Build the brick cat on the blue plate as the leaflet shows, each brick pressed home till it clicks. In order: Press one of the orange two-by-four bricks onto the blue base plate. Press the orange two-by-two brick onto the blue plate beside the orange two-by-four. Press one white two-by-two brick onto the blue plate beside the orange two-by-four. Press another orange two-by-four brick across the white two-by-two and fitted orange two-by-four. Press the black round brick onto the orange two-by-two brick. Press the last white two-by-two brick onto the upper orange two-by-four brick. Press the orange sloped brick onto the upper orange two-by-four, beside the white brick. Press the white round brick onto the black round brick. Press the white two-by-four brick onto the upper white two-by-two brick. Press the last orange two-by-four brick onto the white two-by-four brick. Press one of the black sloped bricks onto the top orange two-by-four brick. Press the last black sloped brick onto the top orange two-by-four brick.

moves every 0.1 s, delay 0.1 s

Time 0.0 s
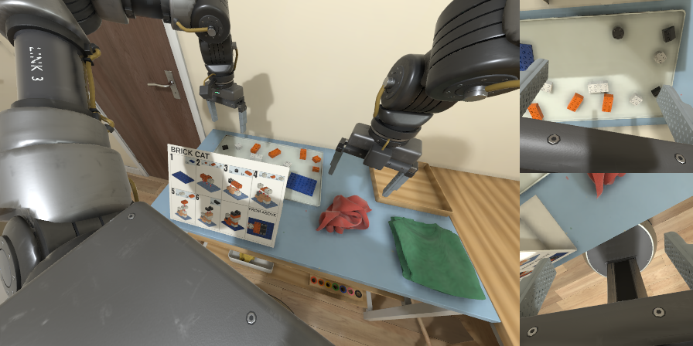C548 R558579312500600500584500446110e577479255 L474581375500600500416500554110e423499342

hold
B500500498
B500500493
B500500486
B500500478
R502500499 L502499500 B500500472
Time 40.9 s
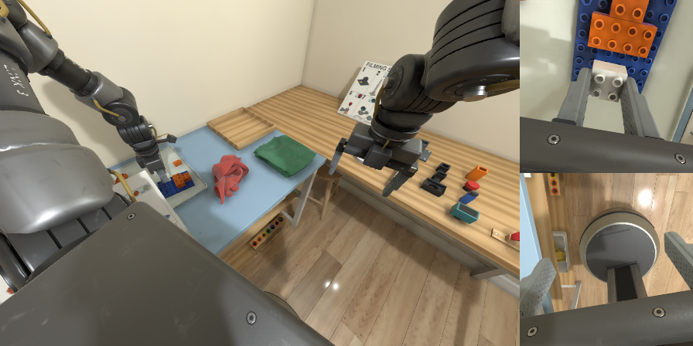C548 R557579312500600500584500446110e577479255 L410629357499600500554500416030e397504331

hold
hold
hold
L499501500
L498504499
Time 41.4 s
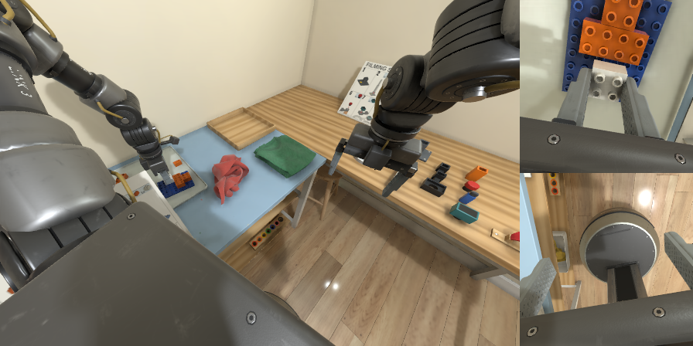C548 R557580312500600500584500446110e577479255 L410630357500600500555500417030e397504331

L498507499
L499509500
L501509500
L502508500
L501506500
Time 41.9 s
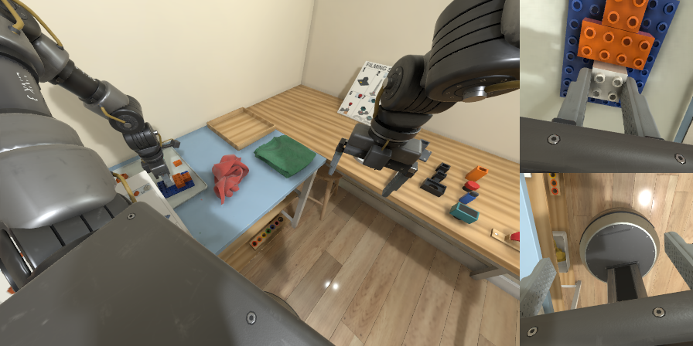C548 R558580312500600500584500446110e577479255 L410635357500600500555500417030e396508333

L500504500
L500504500
L500505500
L500505500
L500507500
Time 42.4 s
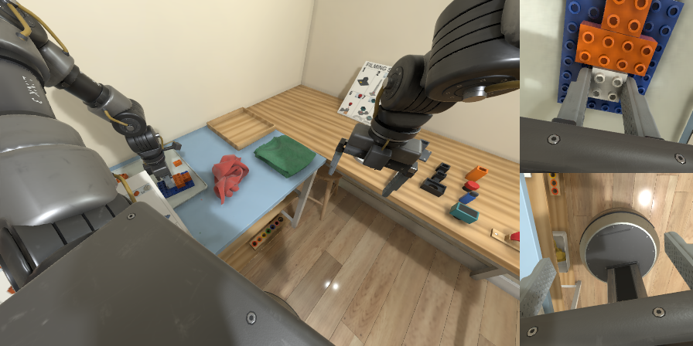C548 R557580312500600500584500446110e577479256 L410637357500600500555500417030e395510334

L500509500
L500510500
hold
L500507500
L500504500
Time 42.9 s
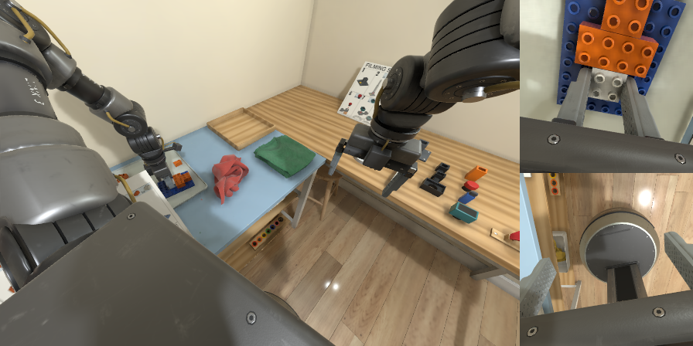C548 R557580313500600500584500446110e577479256 L410637358500600500555500417030e395511335

L500500500
L500499500
hold
hold
hold
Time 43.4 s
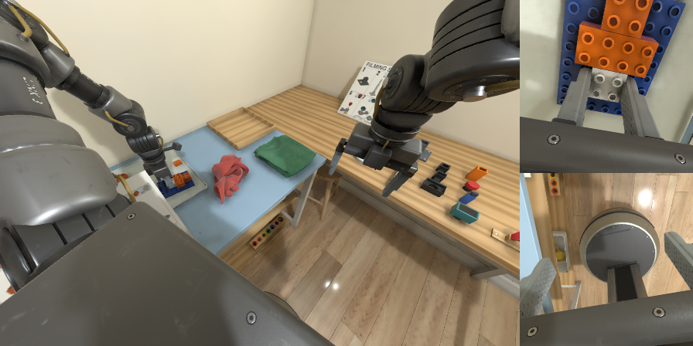C548 R558579312500600500584500446110e577479255 L410637357500600500555500417030e395511334

L499500499500500500516
hold
hold
hold
R500500500
hold
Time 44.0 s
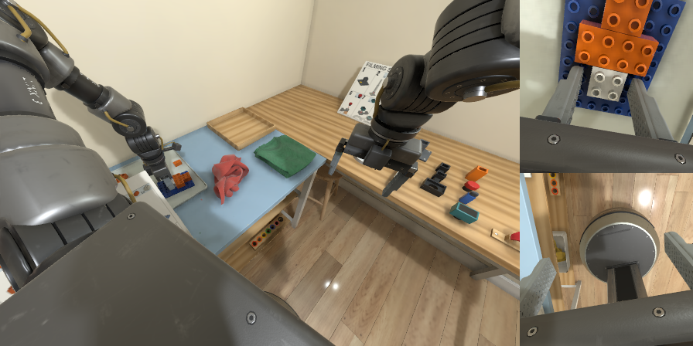C548 R557579312500600500584500446110e577479255 L410637357500600500555500417046e395511334

hold
L501498501
L500491501
L496483500500498500500
L487480500500492500500
L477482501500486500500
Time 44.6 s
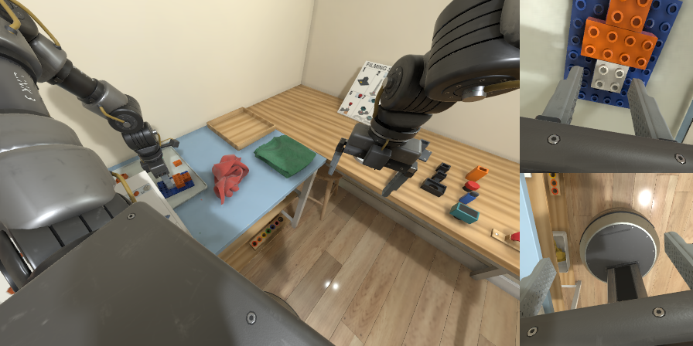C548 R557580312500600500584500446110e577479255 L408631357500600500559500420046e395506331

L463486503500478500500
L451490505500472500500e486496483
L444494505500468500500
L441497505500466500500
L441499504500465501500
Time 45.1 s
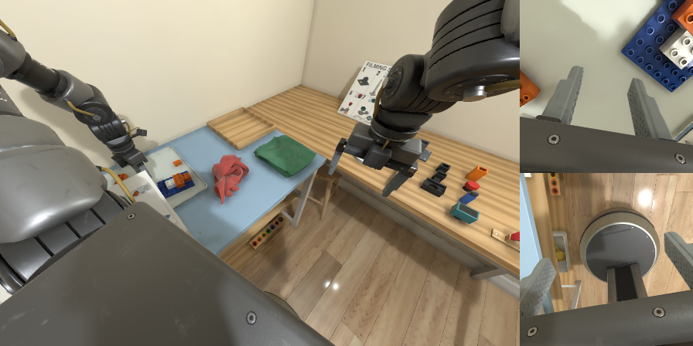C548 R557579312500600500584500446110e577479255 L382626360501600500591499460046e386505321

L442501504500466501500
L448504504500470500500
L457506504500475500500
L471506503500482501500
L482505502500489501500
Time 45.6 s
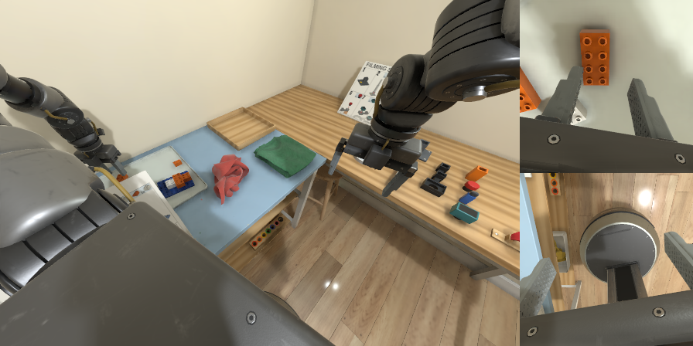C548 R558579312500600500584500446110e578479255 L357628362501600500600499510046e378514318

R501500499 L492502500
L498500500500499501500
hold
hold
L502506500500497500500
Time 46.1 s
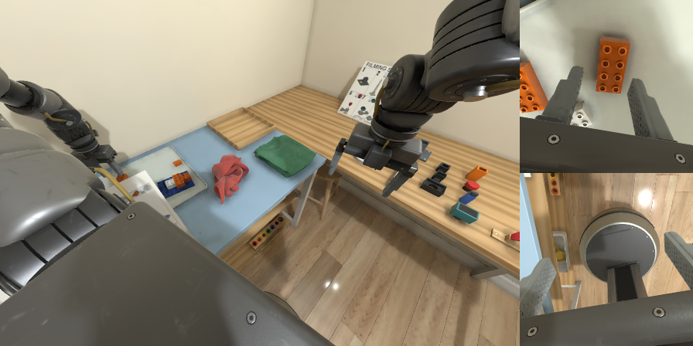C548 R557579312500600500584500446110e577479255 L355629362500600500599500514046e378515319

L504511501500493500500
L505515501500492500500
L504516501500493500500
L502516500
L501513500500498500500
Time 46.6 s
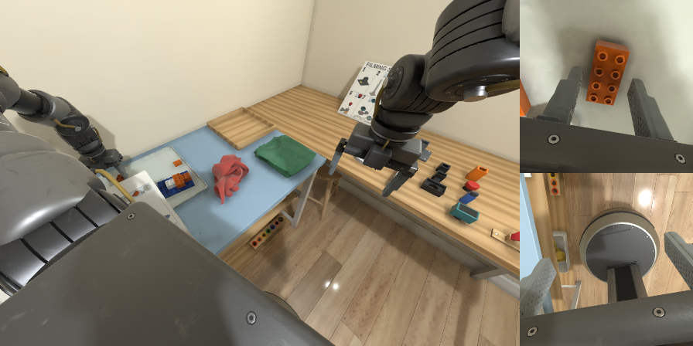C548 R557579312500600500584500446110e577479255 L357637362500600500597500525046e376521320

hold
L500502500
hold
L500500500500501500460
L500499500500500500460
L501499500500500500460
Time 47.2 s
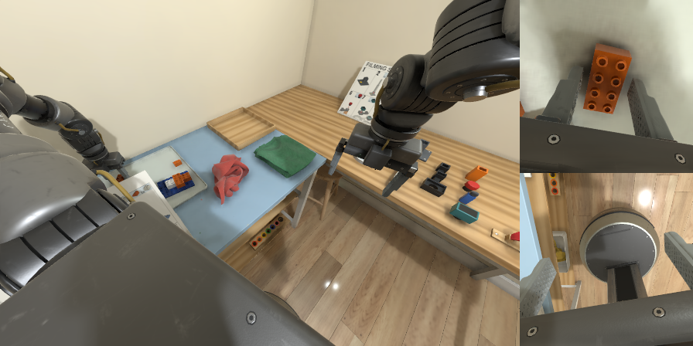C548 R557579312500600500584500446110e577479255 L357639362500600500597500525044e375523320

L500499500501500500464
L500500500
L500500499500500500500
hold
hold
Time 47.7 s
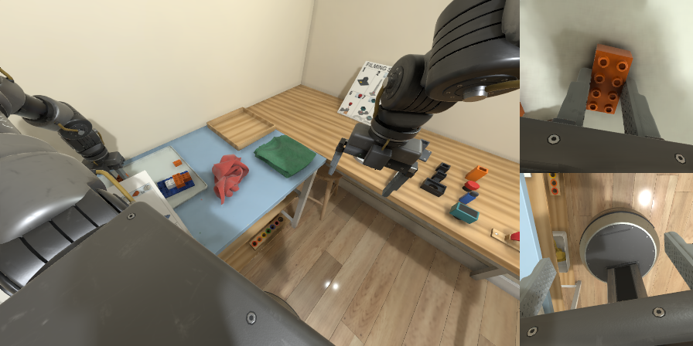C548 R557579312500600500584500446110e577479255 L357639362500600500597500526030e375522320

hold
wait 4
L505491499500503500500
L512483499500508500500
L523478499500515500500
L534480498500521500500
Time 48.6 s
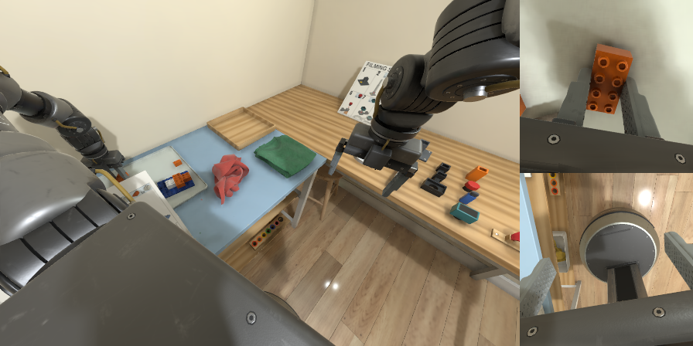C548 R558579312500600500584500446110e578479255 L361634362500600500598500517030e378516319

L544483497500527500500
L552487497500532500500
L555491497499534500500
L555493497499535499500
L555496497500535499500e522488514
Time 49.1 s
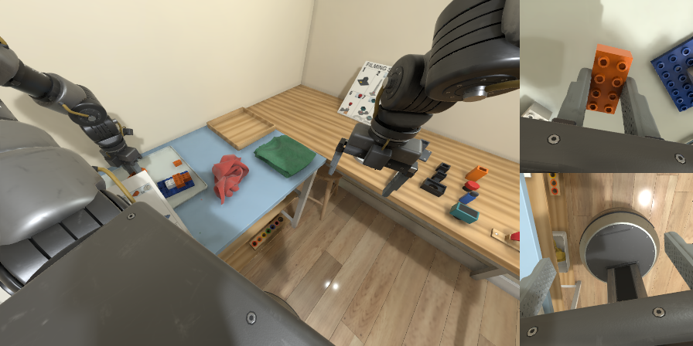C548 R557579312500600500584500446110e577479255 L386627361499600500593501463030e387505323

L554499497500533499500
L548502497500529499500
L539504498500524499500
L527505499500517500500
L516505499500511500500
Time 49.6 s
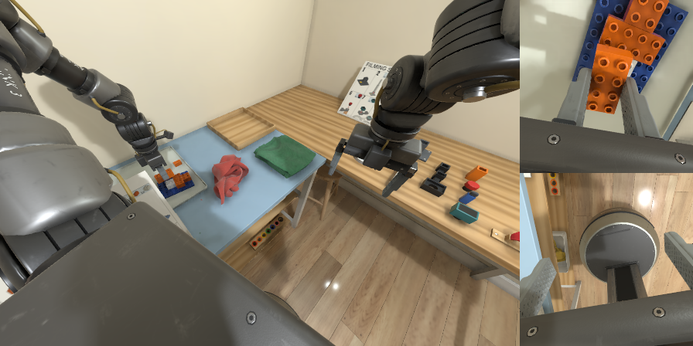C548 R557580312500600500584500446110e577479255 L411628359500600500560500420030e397504331

L508503499
hold
hold
hold
hold
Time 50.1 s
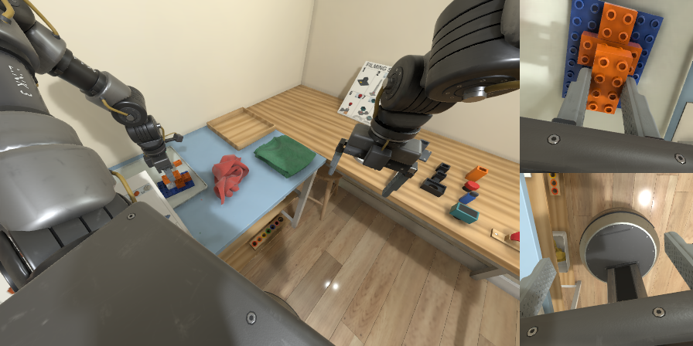C548 R557580312500600500584500446110e577479255 L414629359500600500555500417030e398504332

hold
L500499501
hold
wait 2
L500503500
L500505500
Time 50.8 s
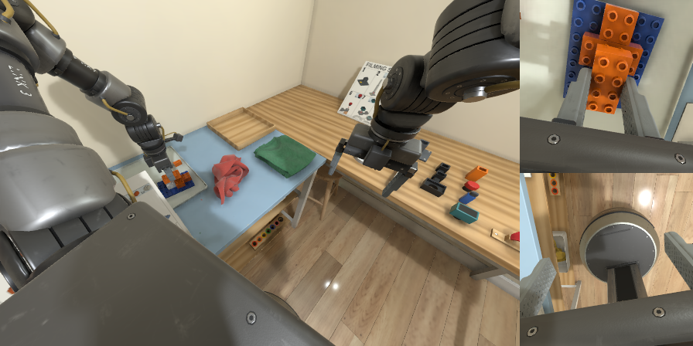C548 R557580312500600500584500446110e577479255 L414629359500600500555500417030e398505332

L500505501
L500504501
L500505500
L500505499
L500506499
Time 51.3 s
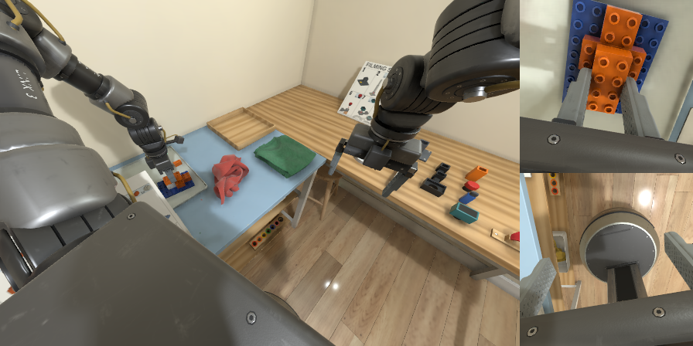C548 R557580312500600500584500446110e577479255 L414631360500600500555500417030e397507334

L500509499
L500512499
L500515499
hold
L500514499
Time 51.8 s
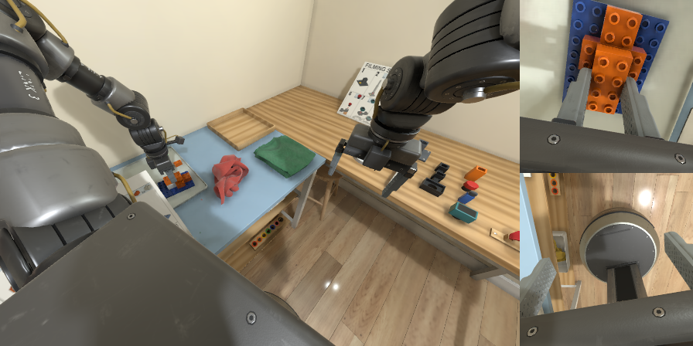C548 R557580313500600500584500446110e577479257 L413632361499600501555501417030e397508335

L500509499
L500505499
L500503499
hold
hold
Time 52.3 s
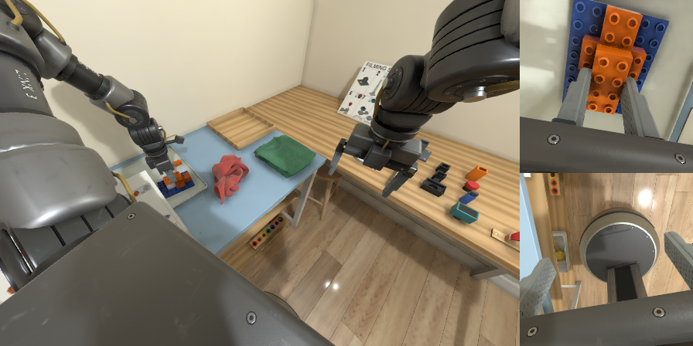C548 R557579312500600500584500446110e577479255 L414631360500600500555501417030e397507333

hold
L500501499
L500499499
L500496499
R500500500 L500495499
L500496499
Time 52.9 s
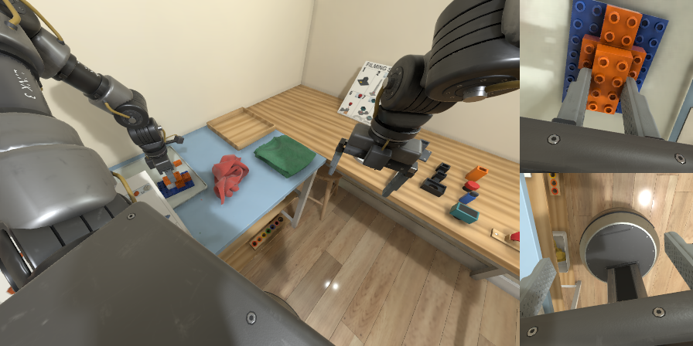C548 R557579312500600500584500446110e578479255 L414630359500600500555500417030e397506332

Le504497501
hold
L501500501
hold
hold
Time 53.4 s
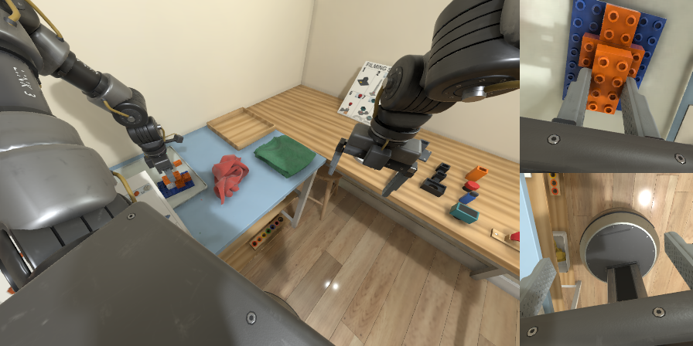C548 R557580312500600500584500446110e577479255 L414630360500600500555500417030e398505333

hold
L501501500
L501502500
L500504500
L500505500
L500505499
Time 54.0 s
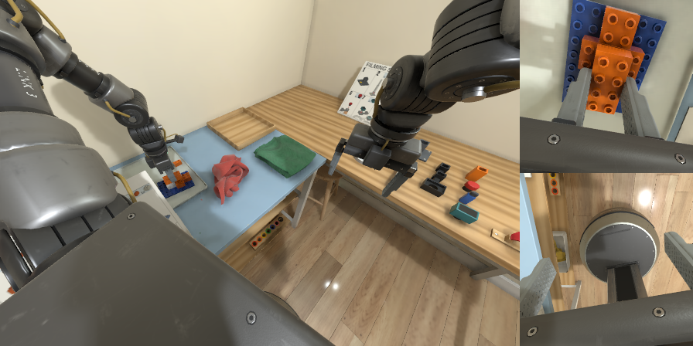C548 R557580312500600500584500446110e577479255 L414631360500600500555500417030e398506334

L500507500
R500500500 L500510500
L500513500
L500515500
hold
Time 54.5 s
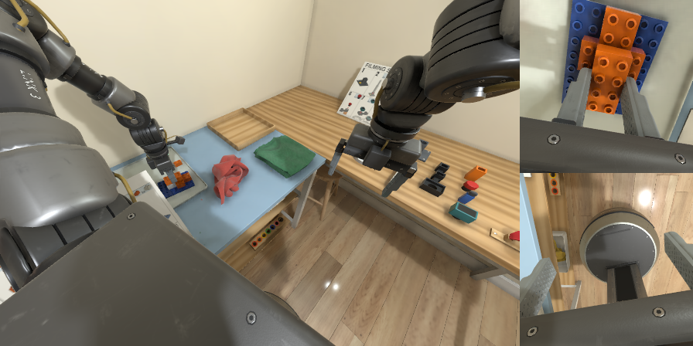C548 R557580313500600500584500446110e577479257 L413632361499600501555501417030e398507335

hold
L500510500
R499500503 L500505499
L500504499
hold
hold
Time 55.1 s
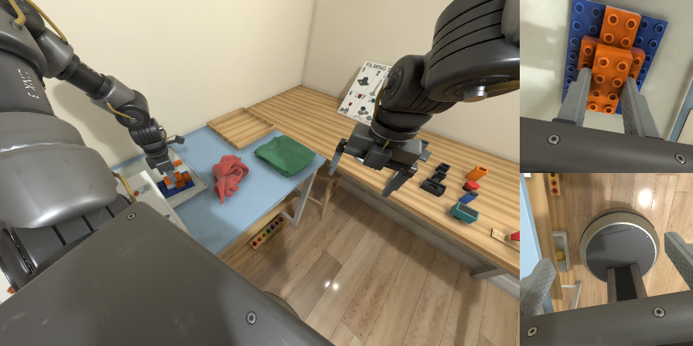C548 R558579312500600500584500446110e577479255 L414631360499600500555501417030e398506334

R499500501 L500501499
L500499499
L500496500
L500495500
L500496499
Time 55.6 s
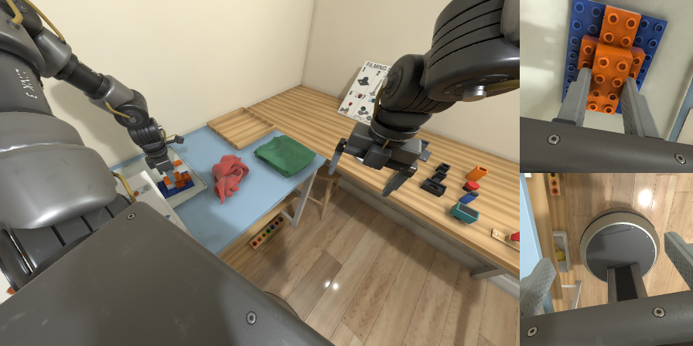C548 R557579312500600500584500446110e577479255 L414630360500600500555500417030e398505333

hold
hold
L501500501
hold
R501500499
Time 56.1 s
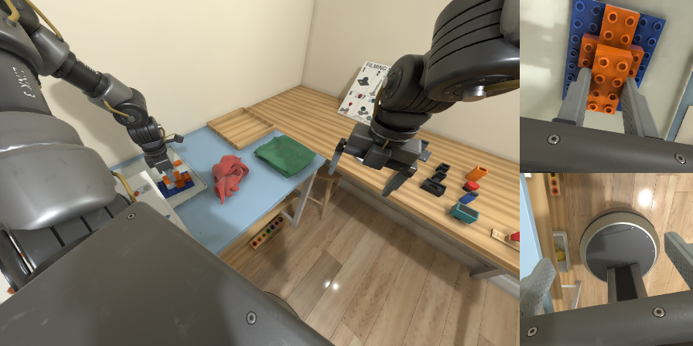C548 R557579312500600500584500446110e577479255 L414630360500600500555500417030e398505333

hold
L499501500
L499502500
L500504500
L500505500
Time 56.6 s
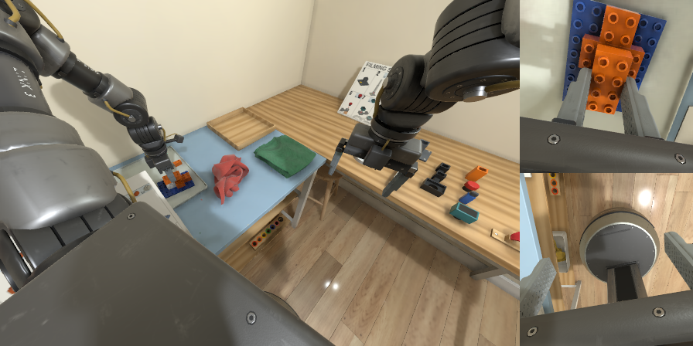C548 R558579312500600500584500446110e578479255 L414630360500600500555500417030e398506333

L500505499
L500507499
L500510499
L500513499
L500516499
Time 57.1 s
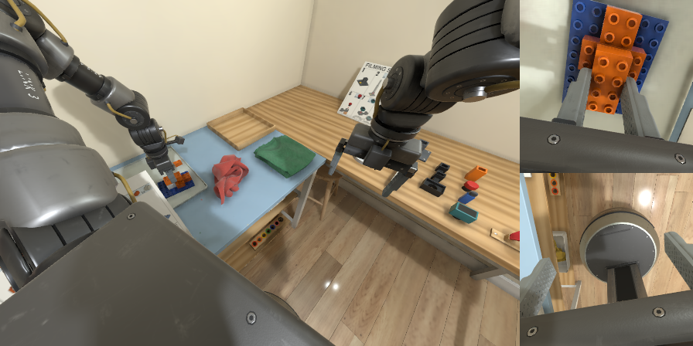C548 R557580313500600500584500446110e577479256 L413632361499600501555501417030e397507335

hold
L500515499
L500510499
L500505499
L500504499
